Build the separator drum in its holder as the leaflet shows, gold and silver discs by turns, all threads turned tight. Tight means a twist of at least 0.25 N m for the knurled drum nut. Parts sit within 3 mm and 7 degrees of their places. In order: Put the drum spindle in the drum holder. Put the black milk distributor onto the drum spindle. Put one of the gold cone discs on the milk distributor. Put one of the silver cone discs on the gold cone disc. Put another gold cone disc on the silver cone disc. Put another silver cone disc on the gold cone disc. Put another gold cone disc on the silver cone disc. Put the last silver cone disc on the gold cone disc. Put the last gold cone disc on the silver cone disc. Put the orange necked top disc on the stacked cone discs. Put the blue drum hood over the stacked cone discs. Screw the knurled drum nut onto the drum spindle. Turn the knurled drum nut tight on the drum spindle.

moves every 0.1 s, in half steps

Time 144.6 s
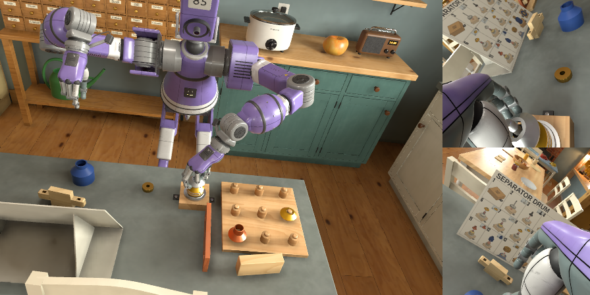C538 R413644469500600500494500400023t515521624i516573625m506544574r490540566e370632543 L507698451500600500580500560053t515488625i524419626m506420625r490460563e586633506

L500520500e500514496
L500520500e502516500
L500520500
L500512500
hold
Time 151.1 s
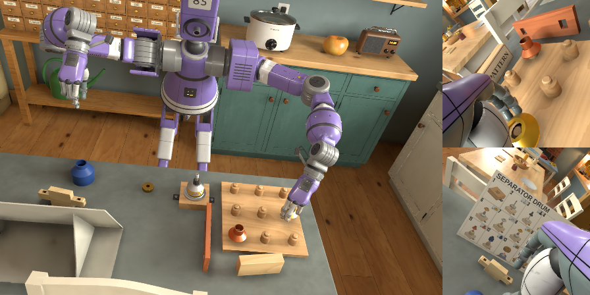C538 R413644469500600500494500400023t515521624i516573625m506544574r490540566e370632543 L587708437499600499555501584053t515488625i524419626m506420626r490460563e607642527

L468454505
L442454510500504500500
L420456513
L409462515500504500500
L407466515500506500500
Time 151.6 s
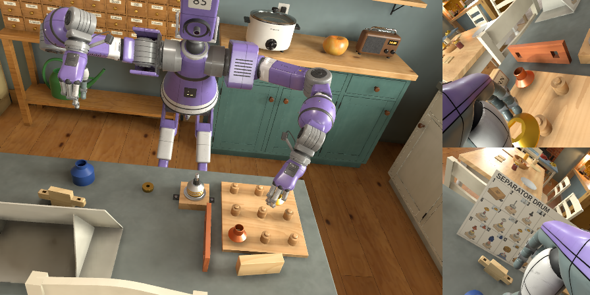C538 R413644469500600500494500400023t515521624i516573625m506544574r490540566e370632543 L570695440499600499557501582053t515488625i524419626m506420626r490460563e607635528

L405468517
L405470517502504500500
L403472517502506500500
L405474517
L403476517500504502500
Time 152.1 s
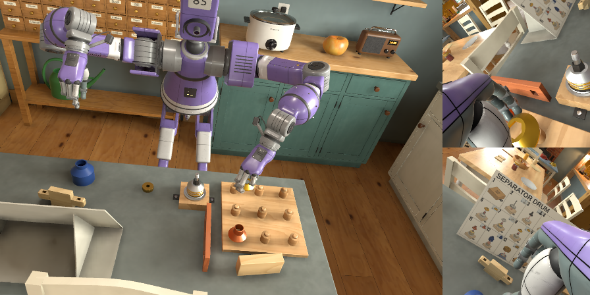C538 R413644469500600500494500400023t515521624i516573625m506544574r490540566e370632543 L544687444500600500560500580053t515488625i524419626m506420626r490460563e601627523

L403478517500506502500
L399478517500506500500
L403482517500504500500
L403486517500504500500
L411492515500504500500
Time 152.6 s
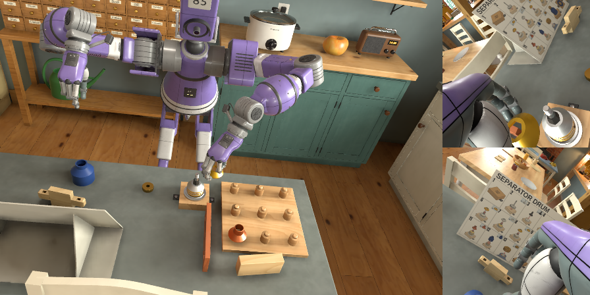C538 R413644469500600500494500400023t515521624i516573625m506544574r490540566e370632543 L520682449500600500563501577053t515488625i524419626m506420626r490460563e590618514

L430500512500504500500e459492471
L456508509e479510479
L480508503e492514488
Le498504496
hold
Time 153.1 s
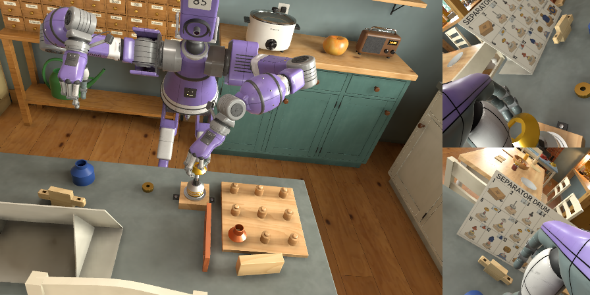C538 R413644469500600500494500400023t515521624i516573625m506544574r490540566e370632543 L506683451500600500565500576053t515488625i524419626m506420626r490460563e584618509

hold
L502524500
L502548500502502500500e502534488
L502564500e506548486
L502562498e502546486
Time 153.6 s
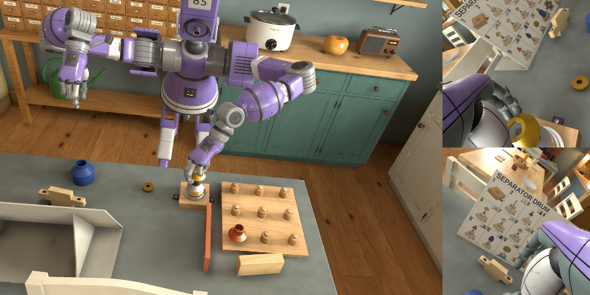C538 R413644469500600500494500400023t515521624i516573625m506544574r490540566e370632543 L507691451500600501566499575053t515488625i524419626m506420626r490460563e584624507

L500548500
L498532500
L500522500
L500520500
L500514500
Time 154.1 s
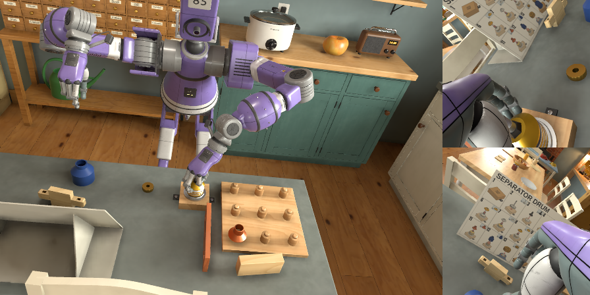C538 R413644469500600500494500400023t515521624i516573625m506544574r490540566e370632543 L507701451500600501566500575053t515488625i524419626m506420626r490460563e584629505

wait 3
Lt500499500m500501500
Lt500501500m500501500
Li500499500m500499500
Lt500502500i500498500m500498500
Lt500502500i500497500m500497500
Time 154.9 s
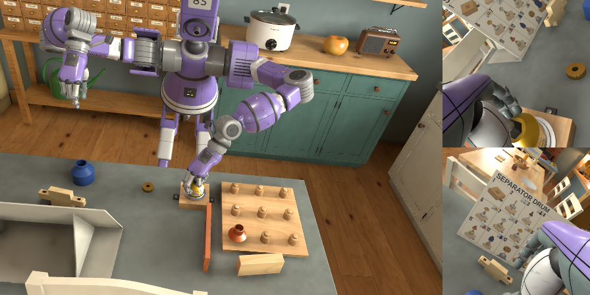C538 R413644469500600500494500400023t515521624i516573625m506544574r490540566e370632543 L507701451500600500566500575055t515489625i524419626m506419626r490460563e584629505

Lt500503500i500496500m500497500
Lt500504500i500495500m500494500r500500501
Lr500500502
Lr500500503
hold
hold
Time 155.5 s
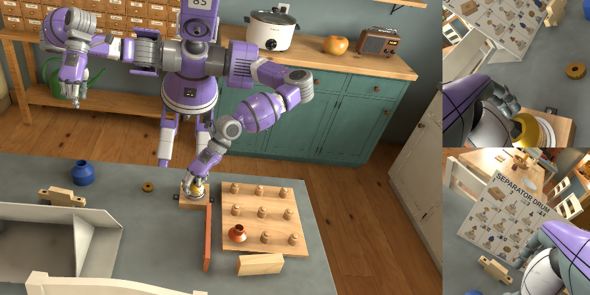C538 R413644469500600500494500400023t515521624i516573625m506544574r490540566e370632543 L507701451500600500566500575066t515494625i524413626m506412626r490460566e584629505

hold
L500484500
L500460500
L502434496
L508412492500498500500
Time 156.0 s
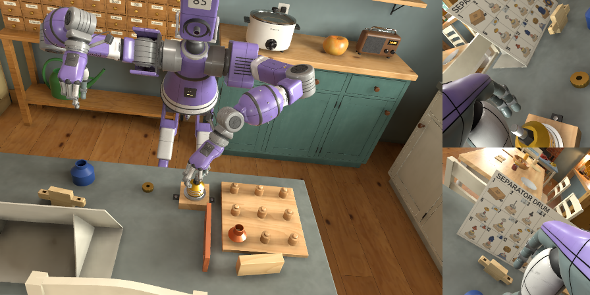C538 R413644469500600500494500400023t515521624i516573625m506544574r490540566e370632543 L507691450500600500566500576066t515494625i524413626m506412626r490460566e584625506

L527422473500496500500
L552454444500494500500
L568486424500492500500e510520500
L573500420500492500500e504530492
L575508420500492500500e498532488
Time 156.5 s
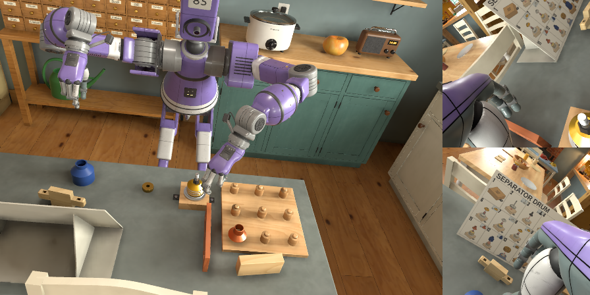C538 R413644469500600500494500400023t515521624i516573625m506544574r490540566e370632543 L523682433500600501561500579066t515494625i524413626m506412626r490460566e586625508

L575512418498492500500
L573520420498492498500
L571526422498492498500
L560532436498492500500
L539532457
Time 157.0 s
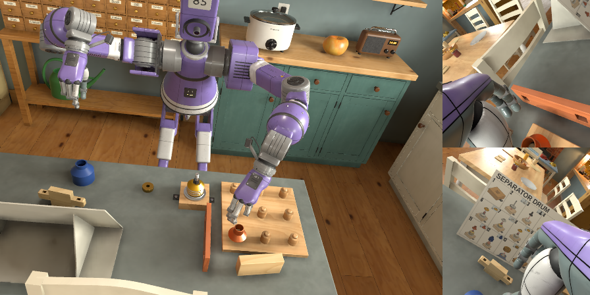C538 R413644469500600500494500400023t515521624i516573625m506544574r490540566e370632543 L540688415500600500555500583066t515494625i524413626m506412626r490460566e581634502

L519522477
L508512490498498498500
hold
hold
hold
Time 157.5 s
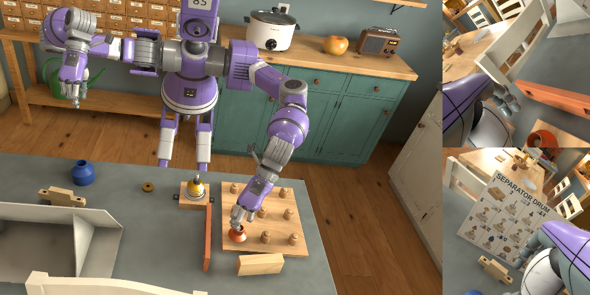C538 R413644469500600500494500400023t515521624i516573625m506544574r490540566e370632543 L542691412500600499554500584066t515494625i524413626m506412626r490460566e580636501

L500520500t500496500i500504500m500506500
L498540498502500500500t500491500i500510500m500510500
L498550498t500498500i499500500m500501500r500500499
L498546498t500498500i499500500m500501500r500500498e500538500
L500542500t500499500i500504500m500503500r500500501e502540500
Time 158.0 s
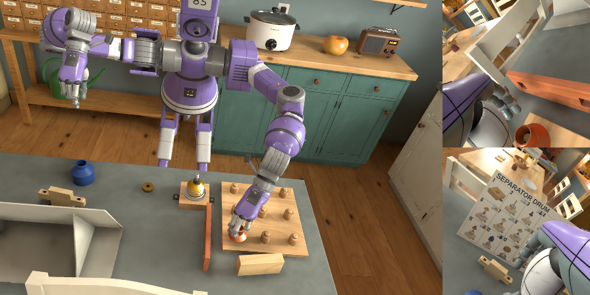C538 R413644469500600500494500400023t515521624i516573625m506544574r490540566e370632543 L542702412500600500554500584057t515489625i523417626m506418626r490460565e579642500

L502534500t500497500i500504500r500500501e502534502
L500516500t500496500i500504500e500516500
Lt500496500i500502500
L500500500t500498499i500503499m500502499r500500499
Li500501500m500501500r499500500
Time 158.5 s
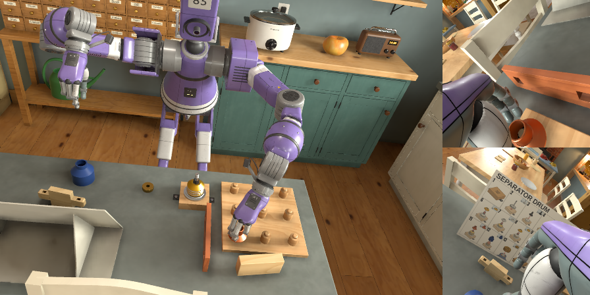C538 R413644469500600500494500400023t515521624i516573625m506544574r490540566e370632543 L542705412500600500554500584046t515484624i523423625m506423625r490460566e579647500

Lt500498500i500503500m500503500r500500501
Lt500493500i500508500m500508500r500500501
Lt500489500i500513500m500512500
Lt500489500i500512500m500512500
Lt500491500i500506500m500505500
Lt500501500
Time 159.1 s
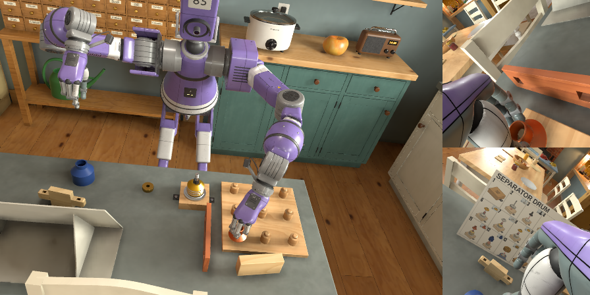C538 R413644469500600500494500400023t515521624i516573625m506544574r490540566e370632543 L542705412500600500554500584024t515474625i524435626m506435626r490460566e579647500

Lt501497499i500503499m500502499r500500499
Lt501493498i499506498m500504498r500500497
L500498500t501489497m500505498
L500480500r500500497
L498460502t501488497i499507498m500505498r500500497
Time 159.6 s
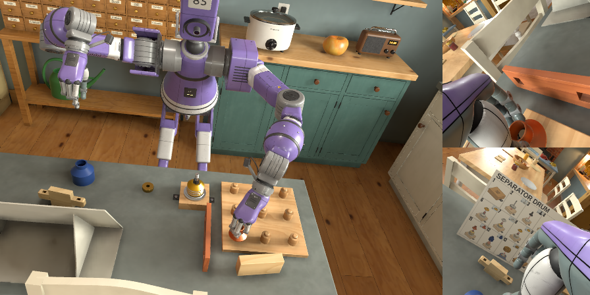C538 R413644469500600500494500400023t515521624i516573625m506544574r490540566e370632543 L542703412500600500554500584022t515474624i524436626m506436625r490460563e579646500

L488448514r500500497
L475442529r500500497
L458442549500502500500r500499497
L442446564
L434448574t501489498r500499497
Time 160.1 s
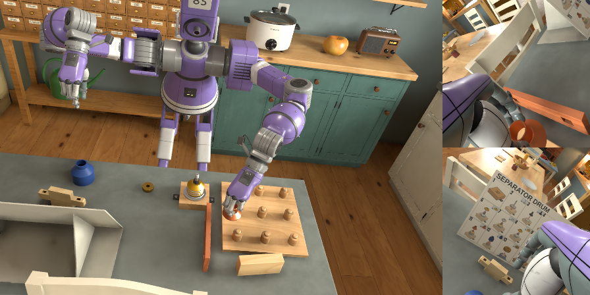C538 R413644469500600500494500400023t515521624i516573625m506544574r490540566e370632543 L533689421500600500555500583022t515474624i524436625m506437625r490459559e585635504

L432454576
L434462576e510470514
L431464578m500505499r500499499
L431470578
L432474574
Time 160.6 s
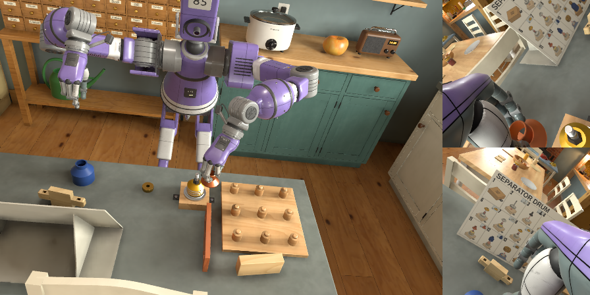C538 R413644469500600500494500400023t515521624i516573625m506544574r490540566e370632542 L515678442500600499555500584022t515474624i524436625m507437625r490458556e587625509

L448494556
L467508537
L485508518
hold
hold
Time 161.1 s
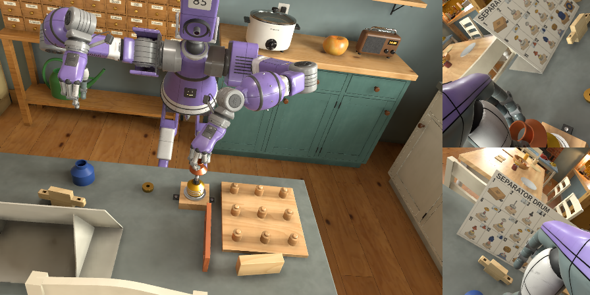C538 R413644469500600500494500400023t515521624i516573625m506544574r490540566e370632542 L507678451500600500555500584022t515474624i524436625m507437625r490457556e586622508

hold
L498514496
L498530494
L498544496e502526492
L500550500
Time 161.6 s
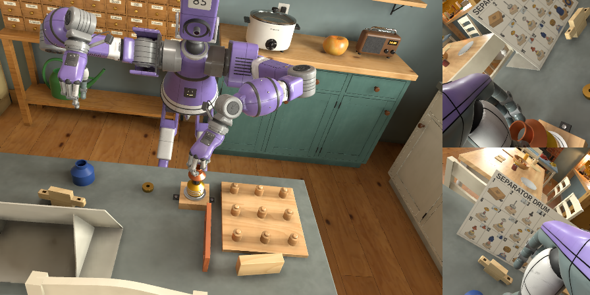C538 R413644469500600500494500400023t515521624i516573625m506544574r490540566e370632542 L506685451500600500555500583022t515474624i524436625m507437625r490457556e585625507

L500550500
L500544500
L500534500
L500520500
L500510500
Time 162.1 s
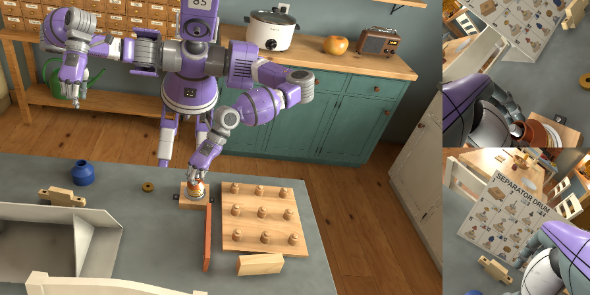C538 R413644469500600500494500400023t515521624i516573625m506544574r490540566e370632543 L506694450500600500555500583022t515474624i524436625m507437625r490457556e585629505

hold
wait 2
Rt500499501i500502501m500500501
Rt500492502i501510502m499501512
Rt500481502i504518502m498514535
Rt500473499i505526499m499537546
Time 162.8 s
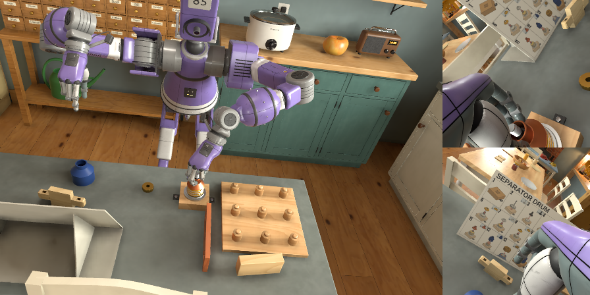C538 R413644469500600500494500400047t515507627i518588628m505549600r490540566e370632543 L506694450500600500555500583022t515474624i524436625m507437625r490457556e585630505

Rt500476497i506522497m501557536
Ri505513497m502542517
Rm501527501
Rm500511498
Rm500507499
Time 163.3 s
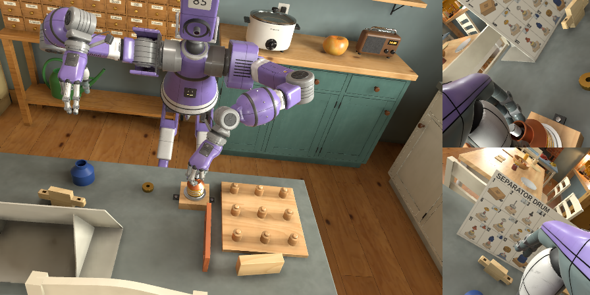C538 R413644469500600500494500400096t515488623i524604625m506605625r490540566e370632543 L506694450500600500555500583022t515474624i524436625m507437625r490457556e585630505

hold
hold
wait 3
R498524496500498500500t500508502i500497501m500496500 Lt501492498i500504499m500503499
R496552492t500514502i500491501m500490500 Lt500498500i500501500m500501500
R494576488500496498500t500515501i500489500m500488500 Lt500501500i500499500m500499500
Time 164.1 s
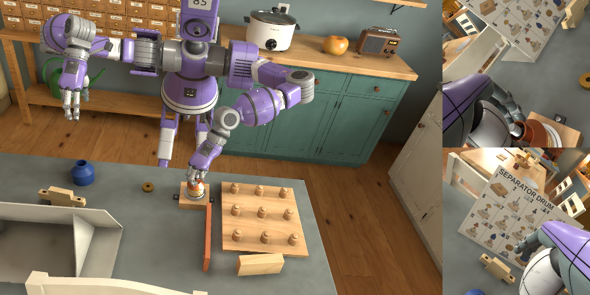C538 R413651468500600500495500400085t515498625i524597626m506600625r490540566e369634544 L506694450500600500555500583024t515475625i524436626m507436626r490457556e585630505

R494594486500494498500t500511500i500491499m500488500 L500496502t500501500i500498500m500498500
R492604486500494500500t500508499i500492499m500488500 L500474502t500502500i500498500m500498500
R492604486500494500500t500504500i500489500m500488500 L504448502t500502500i500497500m500497500
R494602486500494500500t500506500i500495500m500495500 L526430507500492500500t500506500i500493500m500492500r500501502
R494598486500494500500i500495500m500495500 L552420516500486500500t500509500i500490500m500489500r500501505e539470541
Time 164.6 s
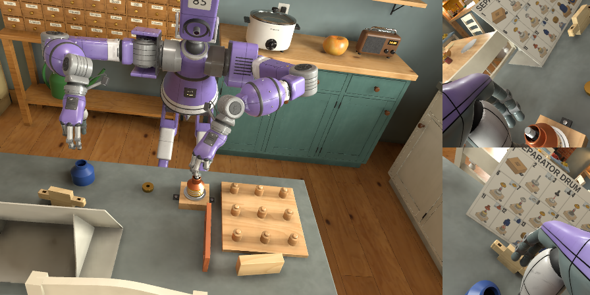C538 R411679464500600501501501400059t515510625i524584625m506584625r490540566e368642549 L510682452500600500552500586035t515479625i524429626m507429626r490458557e587624508

R496572488498494498500i500499500m500499500 L571426522500480500500t500506500r500502506e552480554
R496550492t500500499i500498500m500498500 L585432527500476500500r500502506
R498524498t500502500i500498500m500498500 L587440529502476500500r500501505
R498508500t500508500i500495500m500495499r500500498 L591440529502474500500
Rt500501500i500499500m500499500r500500501 L593442531502474500500
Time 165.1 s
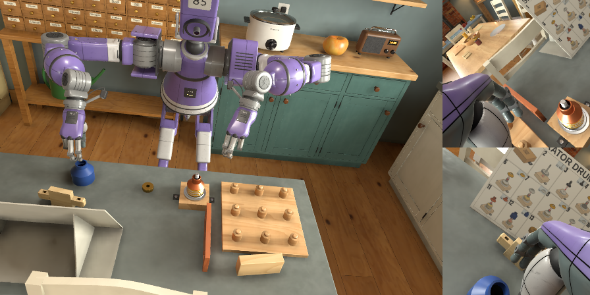C538 R410689462501600500503500400049t515516624i524579625m506579625r490540565e367644550 L533664459499600499532501595046t515484625i524423626m507423626r490460565e601620525

R500500500i500501500m500501500r500500501 L591446531502474498500r500500501e542506563
Rt500496500r500500501 L593446529500474498500e538512561
L595448529500474498500e532512559
L595450531502472498500e530514559
L595452529502472500500
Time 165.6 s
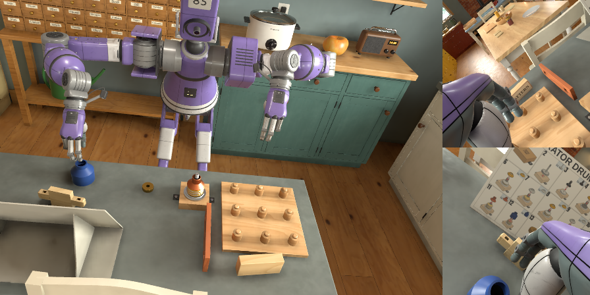C538 R410689462501600500503500400054t515512624i524581625m506581625r490540566e367644550 L556652467499600499510501600046t515484625i524423626m507423626r490460566e611623543

L595456529502474500500
L595462529502474498500
L573478524502478498500
L550494516500486498500
L526502507500492498500
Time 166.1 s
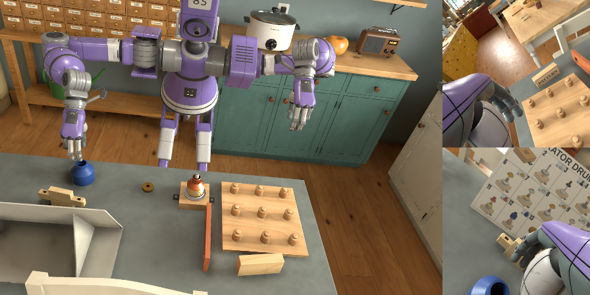C538 R410689462501600500503500400054t515512624i524581625m506581625r490540566e367644550 L578644474499600499489501599046t515484625i524423626m507423626r490460566e615628553

hold
hold
hold
R498520500500500502500
R498540502
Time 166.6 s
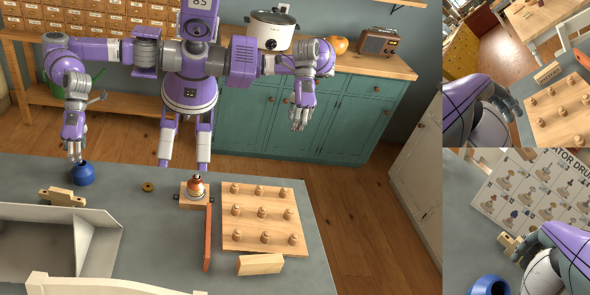C538 R410692462500600500503500400054t515512624i524581625m506581625r490540566e367644550 L578644474500600500488500599046t515484625i524423626m507423626r490460566e615628553

R498550504
R496548502
R498540500
R500532500
R500518500
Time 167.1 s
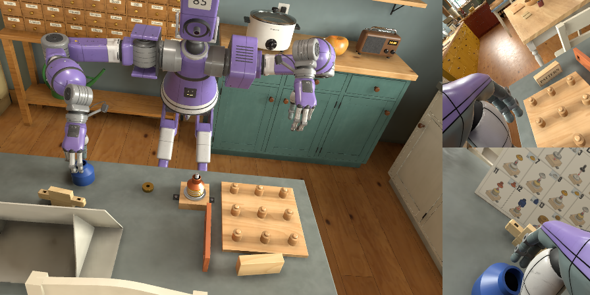C538 R409702463500600500503500400054t515512624i524581625m506581625r490540566e367646550 L578644474500600500488500599046t515484625i524423626m507423626r490460566e615628553

hold
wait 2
Rt500506500i500494500m500494500
Rt500512500i500489500m500489500
Rt500512500i500488500m500488500
Rt500501500i500499500m500499500
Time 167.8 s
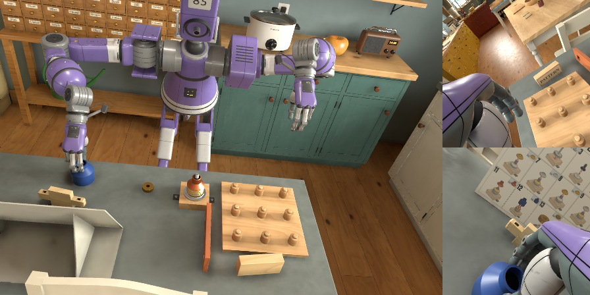C538 R409703463500600500503500400035t515522625i524571626m506571625r490540566e367646550 L578644474500600500488500599046t515484625i524423626m507423626r490460566e615628553

Rt500505499i500498499m500498499r500500499
Rt501511497i499495498m500496498r500500497
Rt501515497i499492499m500492498
Rr500500497
R500490500i499492499r500500497
